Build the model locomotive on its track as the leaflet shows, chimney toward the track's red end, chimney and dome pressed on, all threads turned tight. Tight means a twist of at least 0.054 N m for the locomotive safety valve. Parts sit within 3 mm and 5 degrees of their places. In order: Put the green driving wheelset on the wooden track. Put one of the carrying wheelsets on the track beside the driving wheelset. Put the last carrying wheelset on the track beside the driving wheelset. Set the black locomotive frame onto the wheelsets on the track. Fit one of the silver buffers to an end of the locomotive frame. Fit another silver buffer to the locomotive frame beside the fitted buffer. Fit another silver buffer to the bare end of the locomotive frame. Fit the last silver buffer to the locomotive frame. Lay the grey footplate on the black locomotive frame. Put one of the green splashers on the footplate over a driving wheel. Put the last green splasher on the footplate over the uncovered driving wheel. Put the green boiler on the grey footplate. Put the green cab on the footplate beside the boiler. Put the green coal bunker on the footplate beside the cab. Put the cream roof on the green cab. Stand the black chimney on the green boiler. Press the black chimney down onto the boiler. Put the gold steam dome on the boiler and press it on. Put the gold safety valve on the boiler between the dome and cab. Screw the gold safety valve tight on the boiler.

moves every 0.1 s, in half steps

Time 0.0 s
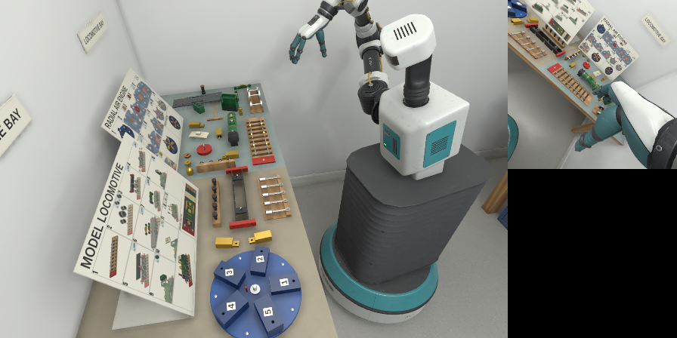C543 R544609515500600500404500470096t515488623i521606624m504606625r487607622l472604602e612612563

R502494497
R502492497e491504505
R502484497e491498505
R505476497e491490508
R505466497e488482511
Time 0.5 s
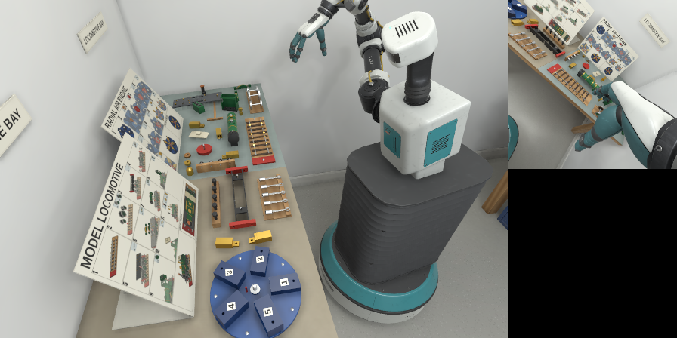C543 R544607515500600500404500470096t515488623i521606624m504606625r487607622l472604602e613610563

R505460497e484474513
R502452497500500503500e484466513
R502446494e506446505
R502438494e531424494
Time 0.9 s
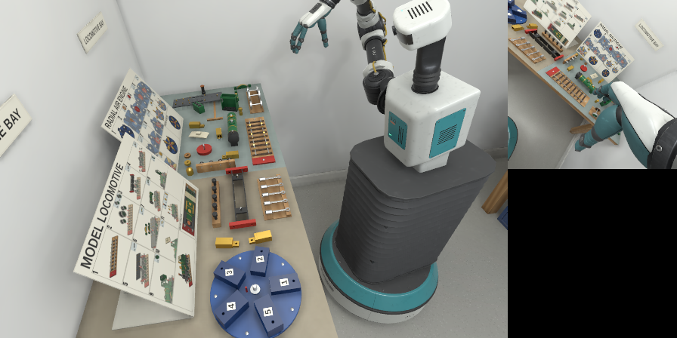C543 R544598515499600500405499470096t515488623i521606624m504606625r487607622l472604602e614601564

R504440495e522428497
R504444495e505444504
R500450497e491458511
R497452498e493456509
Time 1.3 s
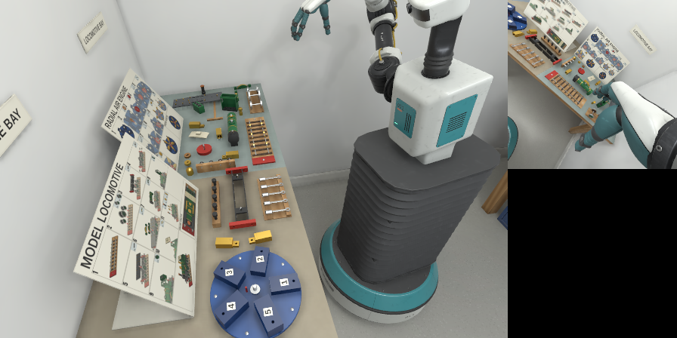C543 R545587515499600500404499470096t515488623i521606624m504606625r487607622l472604602e619587563

R498456496e488462511
R499454494e498454506
R501454493e498456506
R499454494e494458508
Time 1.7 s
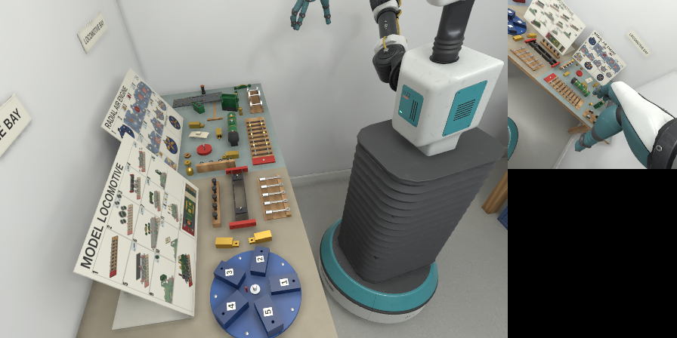C543 R545579515499600500404499470096t515488623i521606624m504606625r487607622l472604602e621576564

R499454494e491462511
R498452496e498454506
R498450496e502452504
R499452494e498456506
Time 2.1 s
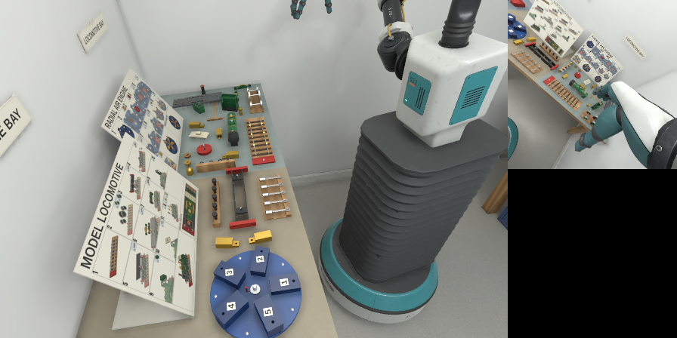C543 R545570515499600500404499470096t515488623i521606624m504606625r487607622l472604602e622565564

R499450494e499452504
R499452494e495456506
R497452495e498452503
R497454495e496456505
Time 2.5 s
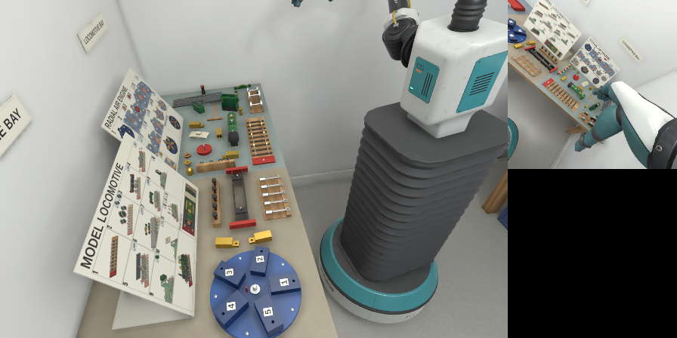C543 R545561515499600500404499470096t515488623i521606624m504606625r487607622l472604602e624554564

R497456495e495458506
R499456494e491464508
R498456493e492460507
R497454495501500498500e496456505
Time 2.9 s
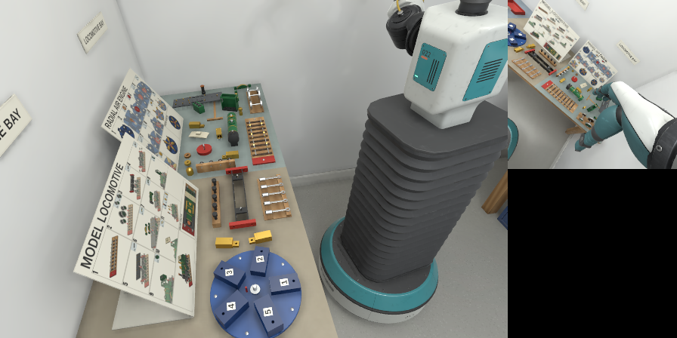C543 R544553515499600500404499470096t515488623i521606624m504606625r487607622l472604602e625544564

R497454495e492460507
R497450495e491460508
R497450495e491460508
R497450495e491462508
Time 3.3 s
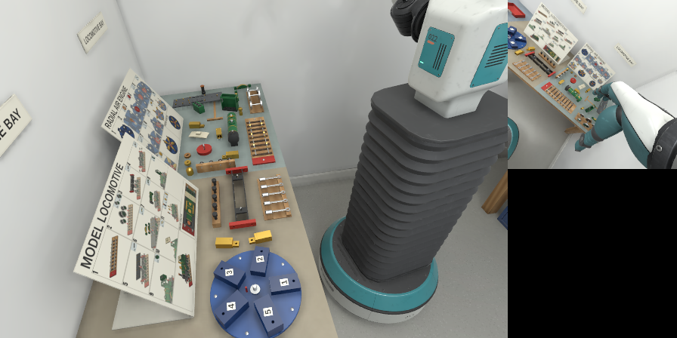C543 R544544515499600500404500470096t515488623i521606624m504606625r487607622l472604602e625533564

R498452493e488464508
R497452495e487466510
R497454495e483470512
R495460493e469488519
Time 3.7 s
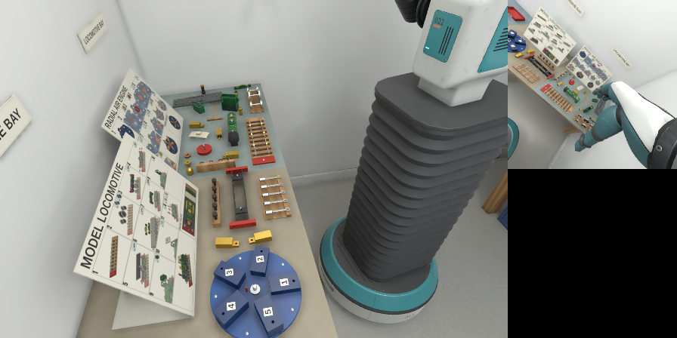C543 R544535515499600500404500470096t515488623i521606624m504606625r487607622l472604602e625524564

R498470493e468498521
R497478495498500499500e477500513
R497488495e491500505
Re496502502
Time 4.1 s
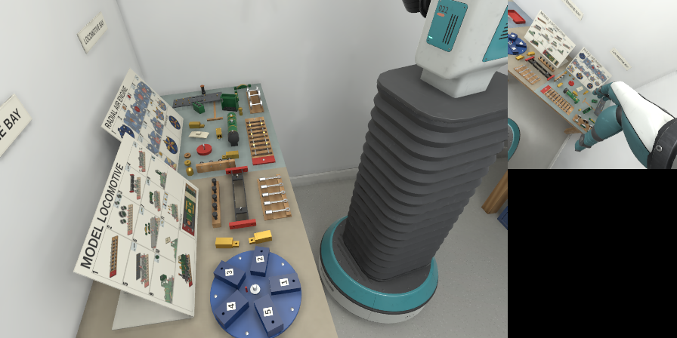C543 R544531515500600500405500470096t515488623i521606624m504606625r487607622l472604602e621522566

hold
hold
hold
hold
hold
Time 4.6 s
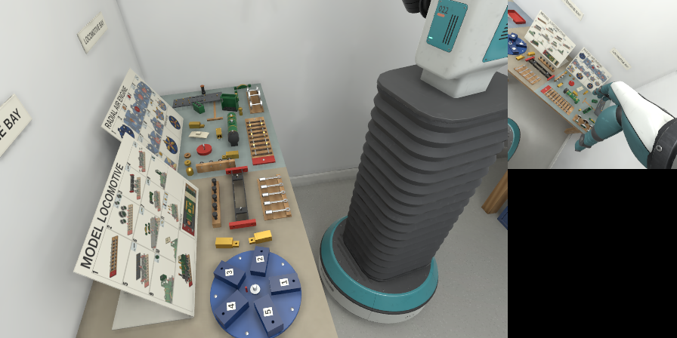C543 R544531515500600500404500470096t515488623i521606624m504606625r487607622l472604602e622522566

Ri499500500m500491500r500498500
Ri497500500m500470494r500475500l501490505
Ri495500500m501447474r501445484l504460505
Ri495500500m502448453r502440459l507438484
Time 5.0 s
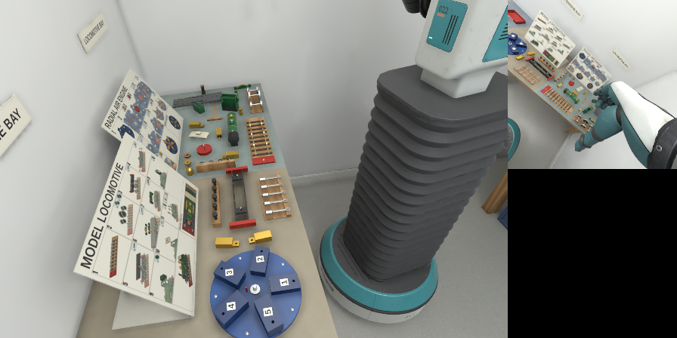C543 R544531515500600500404500470081t515488623i517605624m505563611r488566616l474579610e622522566

Rm502468456r503460446l506447457
Rr501486460l503474455
Rm501499492r501498482l500496471
Rm500500498r500500495l500500493
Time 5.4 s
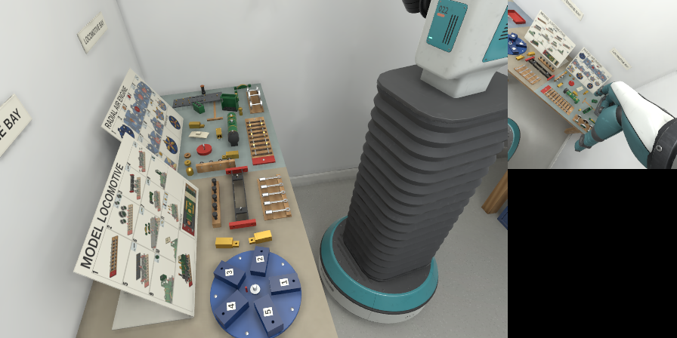C543 R544531515500600500404500470071t515488623i515605624m506544575r490540567l478539562e622522566

Rl501500498
Rl501500498
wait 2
R495494493
R487494494499498502500
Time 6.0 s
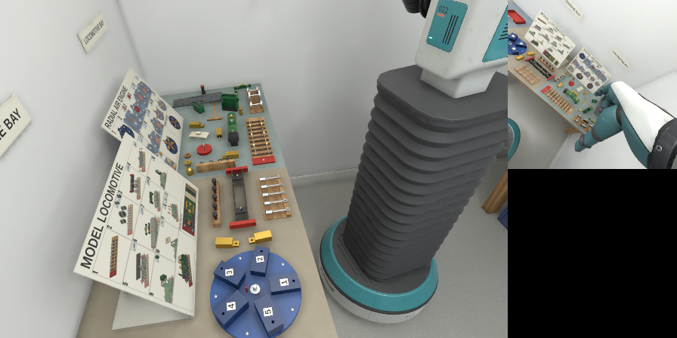C543 R544531515500600500405500470072t515488623i515605624m506544575r490540566l479539560e622522566

R471494495498496503500
R448496497493494505500
R429500499492494507500
R409506502489494507500
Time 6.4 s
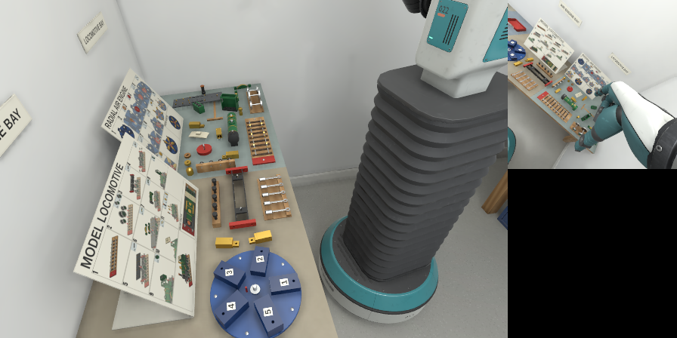C543 R533531515496600495406495467072t515488623i515605624m506544575r490540566l479539560e615524567

R393516506488494508500
R380530512487496510500
R370550522487498510500
R361572533487500510500
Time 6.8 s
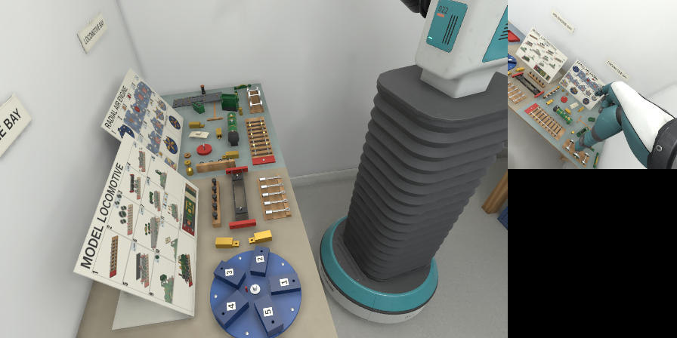C543 R508540519491598485407486465072t515488623i515605624m506544575r490540566l479539560e600531568

R358600543488504508500
R366628552492510507500e428600494
R377658561496512505500e442606489
R398682570502514501500
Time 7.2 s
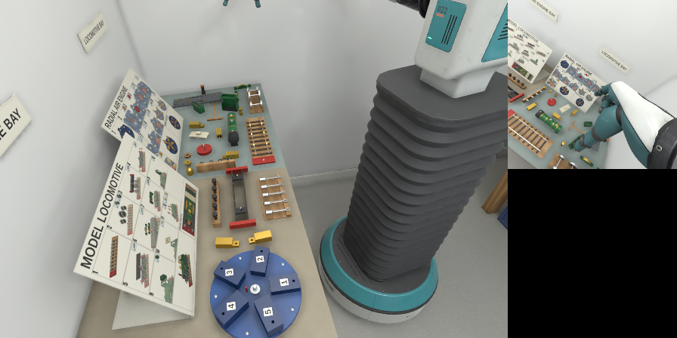C543 R482568531487597480406482471072t515488623i515605624m506544575r490540566l479539560e586550567

R424702575504516498500
R453714578507518495500
R482720580512518492500
R509712576515514491500
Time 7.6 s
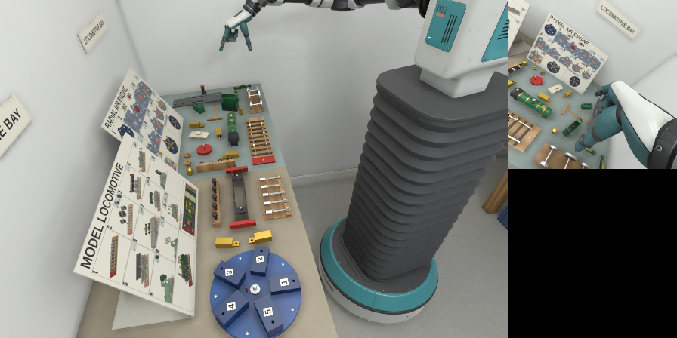C543 R474611547490599486403488481072t515488623i515605624m506544575r490540566l479539560e582572564

R529698569516512490500
R545676562517510488500
R551646548516508490500
R548616539512506492500
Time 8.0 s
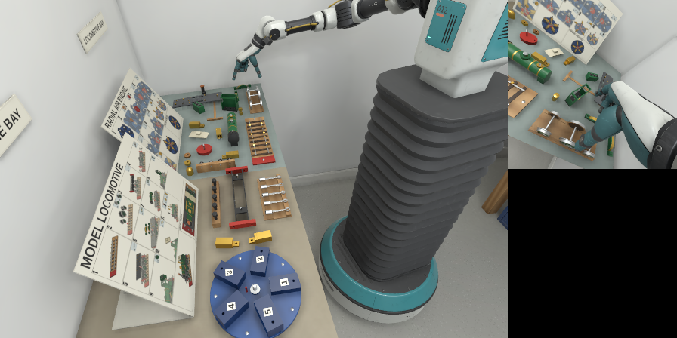C543 R482646559497600496401497487072t515488623i515605624m506544575r490540566l479539560e587587561

R540584527509504492500
R526546516507502495500
R512518504
hold
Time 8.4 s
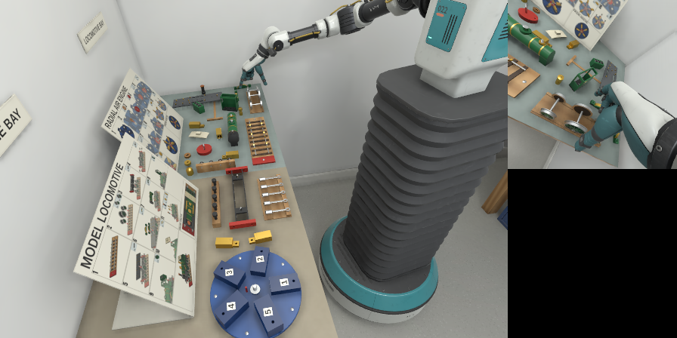C543 R487655563500600500401500488072t515488623i515605624m506544575r490540566l479539560e590592559

R502496497
hold
hold
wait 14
Rt500503501i500494501
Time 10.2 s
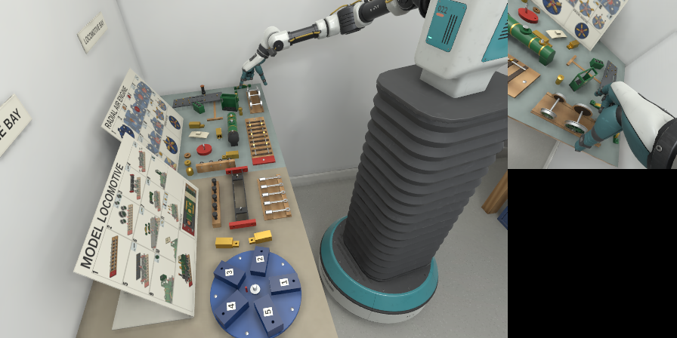C543 R487655563500600500401500488071t515488623i515605624m506544575r490540566l479539560e590592559

Rt500512502i500484502
Rt500511501
Rt500513500i500493500
Rt500503500i500498500
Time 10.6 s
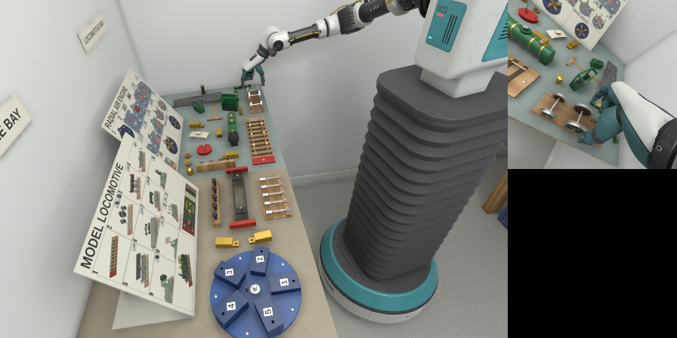C543 R487655563500600500401500488050t515502624i515591625m506544575r490540566l479539560e590592559

Rt500520501i501478499m500500498r500500498l500501498
Rt500509500i500491500m500500499r500500499l500501500
Rt501526498i501477498m500500497r500500498l500501498
Rt500492499i499513500m500500501r500500501l500500501
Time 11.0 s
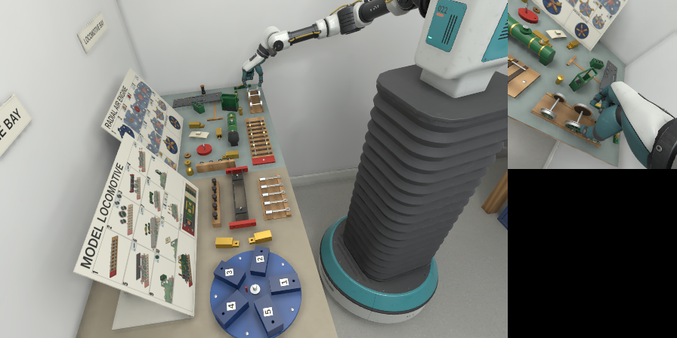C543 R487655563500600500401500488023t516520625i516572625m506544572r490540564l479540558e590592559

hold
Rr500500502
hold
hold
hold
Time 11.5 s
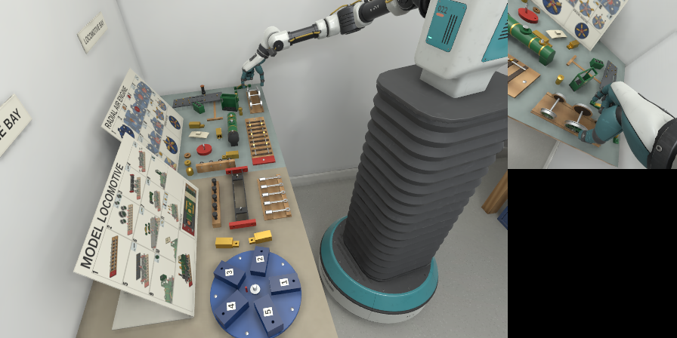C543 R487655563500600500401500488047t515504625i515589625m506544574r490540566l478539560e590592559

R502494497
R504492495
hold
hold
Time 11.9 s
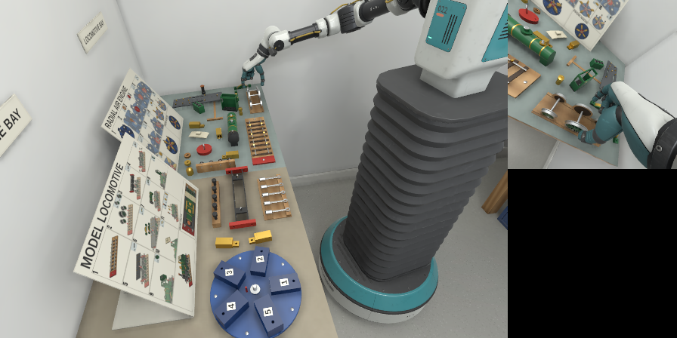C543 R487655562500600500401500488047t515504624i515589625m506544574r490540566l478539560e590591560

hold
R501518498
R502540497
R504546495
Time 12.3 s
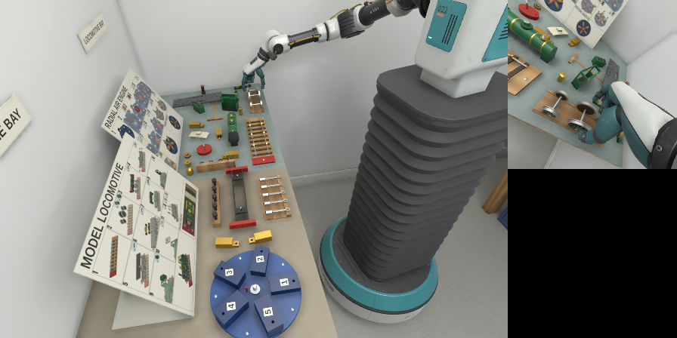C543 R487660562500600500401500488047t515504624i515589625m506544574r490540566l478539560e590595558

R501536496
R501520496
R502506497
hold
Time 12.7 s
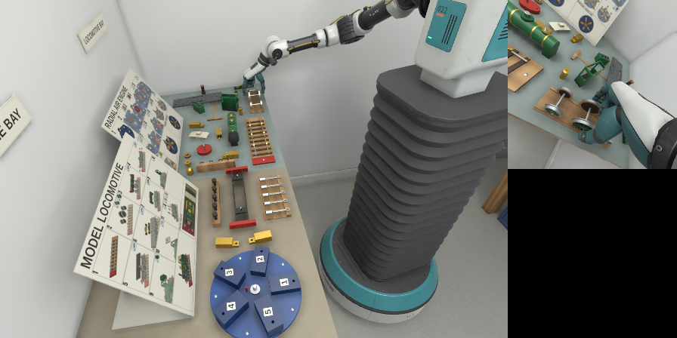C543 R487664562500600500401500488047t515504624i515589625m506544574r490540566l478539560e590600555

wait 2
R501496498t500504500i500495500
hold
Rt500504500
Rt500504500i501495500
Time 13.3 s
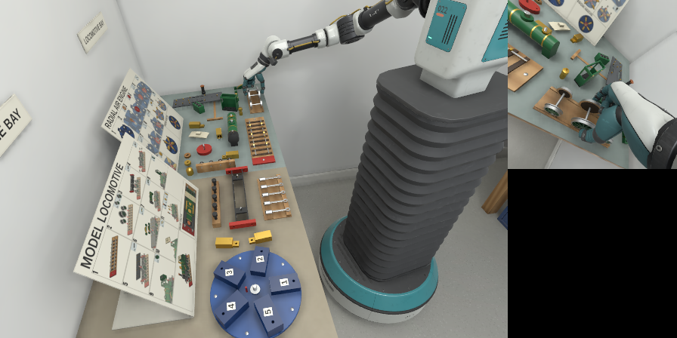C543 R487664562500600500401500488041t515508624i515585625m506544574r490540566l478539560e590600555

Rt500504500
Ri500495500
Rt500504500i500495500
Ri500495500
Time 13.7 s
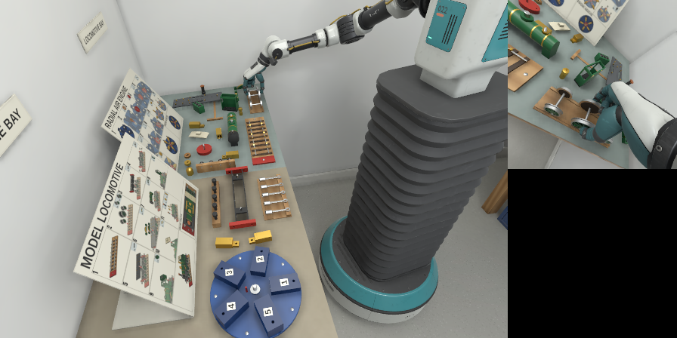C543 R487664562500600500401500488034t515512625i515579626m506544574r490540566l478539560e590600555

Rt500504500i500501500
Ri500496500
Rt501512499i501487498m500500497r500500497l501500498
Rt501519497i502478496
Rt501521497i502478496m500500497r500500497l501500497
Rt501523496i502477495m500500497r500500497l501500497
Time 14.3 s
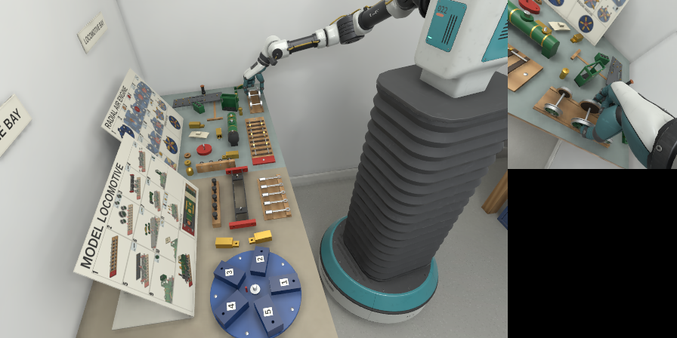C543 R487664562500600500401500488031t515514624i515577625m506544571r490540563l479539557e590600555

Rm500500497r500500497
Rm500500497r500500497l500500498
Rm500500497r500500497l500500498
R501492498
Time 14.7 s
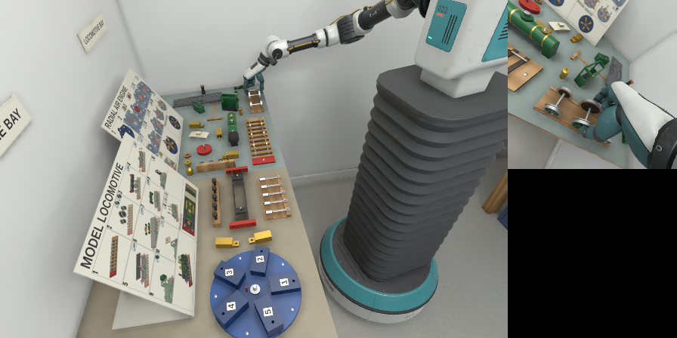C543 R487664562500600500401500488031t515514624i514577625m506544567r490540560l479539554e590600555

R501478498m500500497r500501497l500501498
R502460497
R502452494m500500497l500501498
R502450491
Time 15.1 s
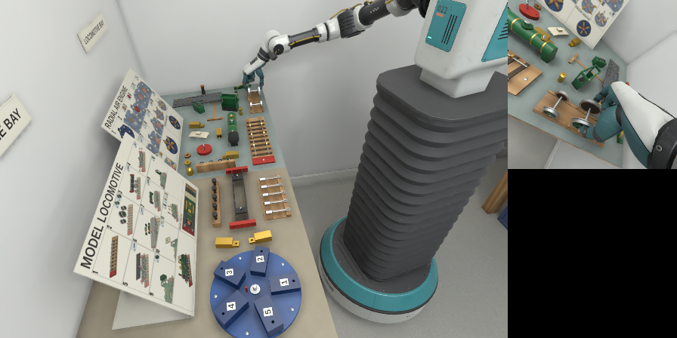C543 R487658562500600500401500488031t515514624i514577625m506544564r490541557l479541552e590595558

R502446481m500501498r499501499l500501499
R502442466
R505448440
R506458415r500502499l500501499
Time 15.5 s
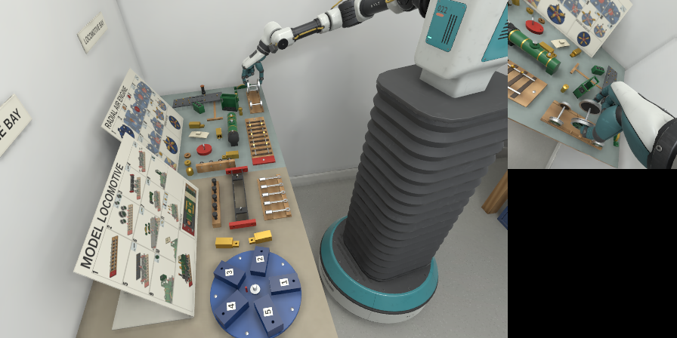C543 R488648554500600500401500488032t515514624i514577625m506545563r490541557l478541551e591586563

R508470397
R507484388
R507492383
R505496381
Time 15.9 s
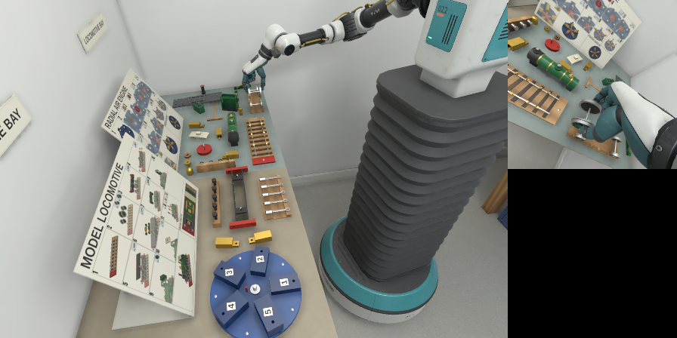C543 R489645531500600500401500488032t515514624i514577625m506545563r490543556l478542551e592598557

R505496381
R507496383
R507498383
R507502385
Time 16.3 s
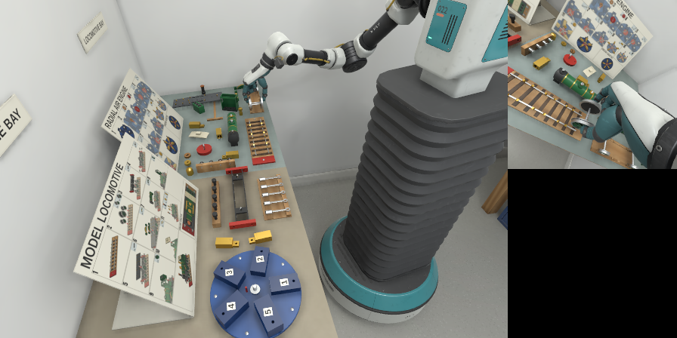C543 R491646508500600500401500488032t515514624i514577625m506545563r490543556l478542551e589619535

R506512390
R506522400
R506536423
R505544445
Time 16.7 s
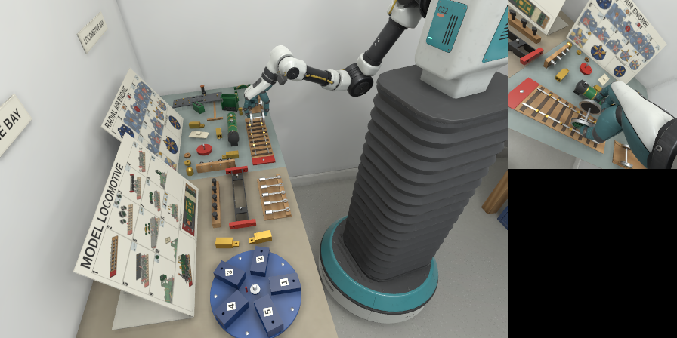C543 R492651490500600500401500488032t515514624i514577625m506545563r490543556l478542551e588631508

R502542471
R503534487
R502518497
R502504497
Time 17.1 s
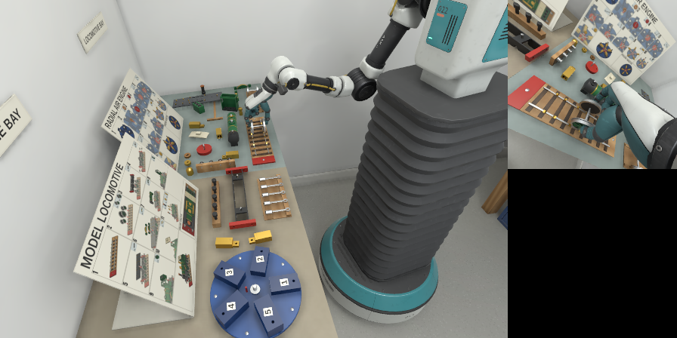C543 R492658487500600500401500488032t515514624i514577625m506545563r490543556l478542551e591633503

hold
hold
hold
Rt500523496
hold
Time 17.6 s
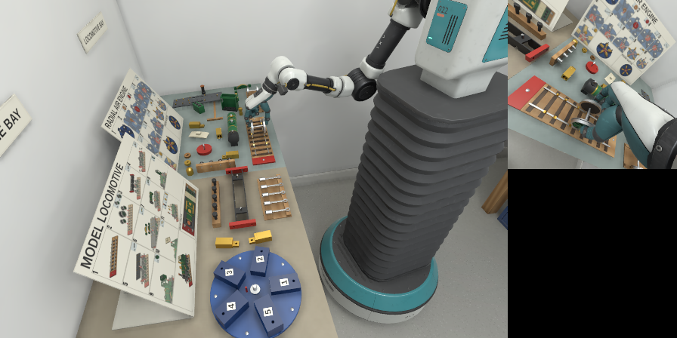C543 R492658487500600500401500488032t515514625i514577625m506545563r490543556l478542551e591633502

hold
R501498498
R501504498500498500500
R501508498
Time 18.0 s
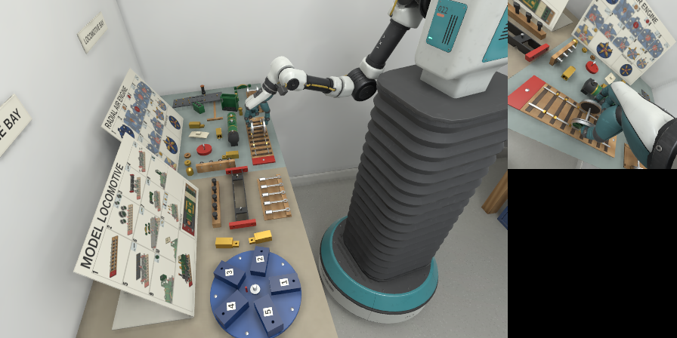C543 R492659487500600500401500487032t514514624i514577625m506545563r490543556l478542551e591633502

R500508500
R500506500
R501506498
R501506498
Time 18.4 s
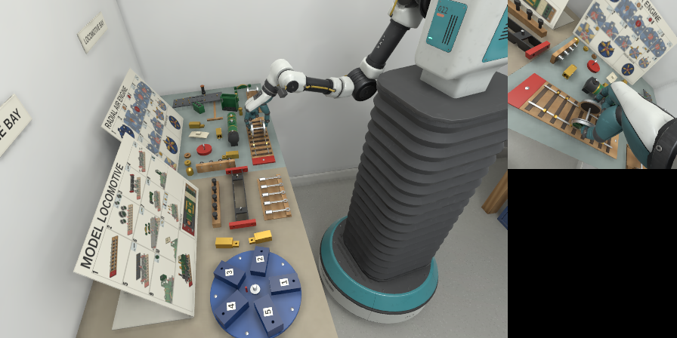C543 R491661487500600500401500487032t514514624i514577625m506545563r490543556l478542551e591633503

R501504498
R501502498
hold
hold
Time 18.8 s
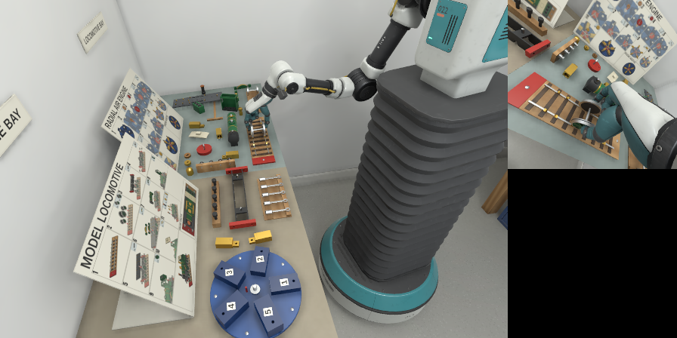C543 R491662487500600500401500487032t514514624i514577625m506545563r490543556l478542551e592633502

R503498500
hold
hold
Rt502519497i503480497
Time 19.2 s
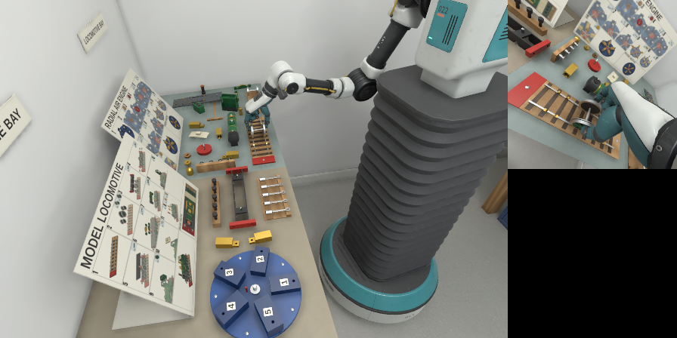C543 R491662487500600500401500487032t514514624i514577625m506545563r490543556l478542551e592633503

Rt500508499i501492499
Rt500499500i500501500
Rt499497500i499503500
Rt500496500i500504500
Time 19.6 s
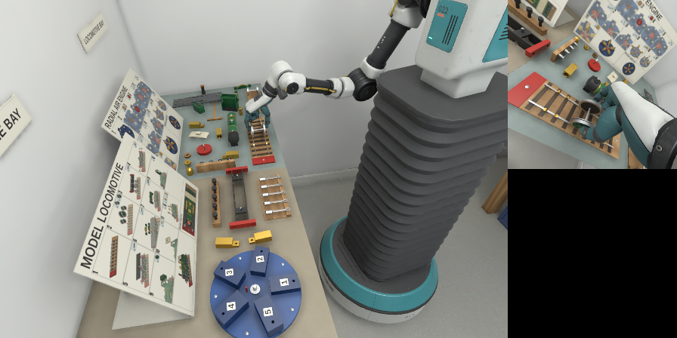C543 R492662487500600500401500487035t514512624i514579625m506545563r490543556l478542551e592633503

Rt500490500i500512500m500499504r500499504l500498503
Rt501492500i501510500m500499506l500499503
Rt501495500r500498507l500499503
Ri501501500m500500506r500500504l501499505
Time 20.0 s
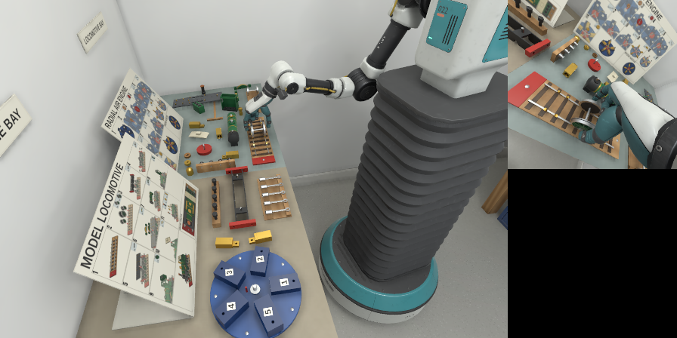C543 R492662487500600500401500487048t515504625i515590625m506544568r490542560l478541554e592633503

Rm500500506r500501503
Rr500500502l501499504
R501478498l501499503
R501456498l500500501
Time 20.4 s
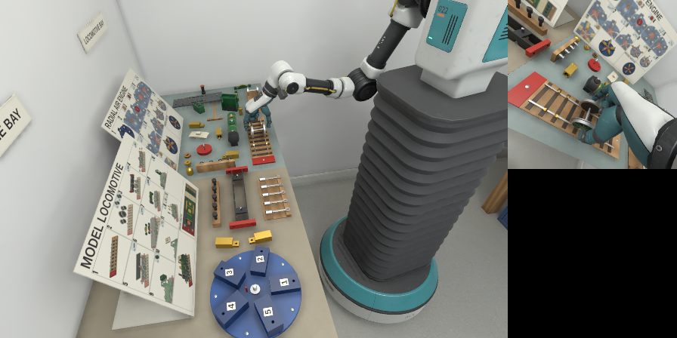C543 R492661487500600500401500487048t515504625i515590626m506544574r490541564l479539558e592633503

R500444497r500499501l500500501
R501450498r500499501
R500460513
R499470530r500500501
